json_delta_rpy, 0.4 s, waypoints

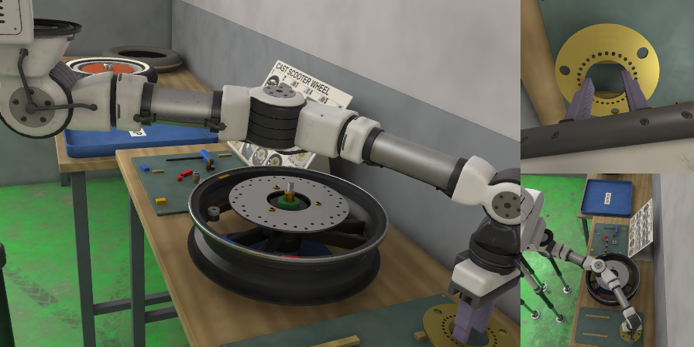R 809 -390 54, 0 0 -100, -97 -24 0, 40. Base. Camera 249 -801 541, 38 83 -40, 92 -38 8

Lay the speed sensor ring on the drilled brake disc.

{"arm": {"position": {"x": -20.1, "y": 47.8, "z": 74.1}, "rotation": {"roll": -0.1, "pitch": 0.1, "yaw": -1.8}, "grip": 0.45}, "base": {"forward": 0.1, "left": 0.0, "turn_left": 0.0}}
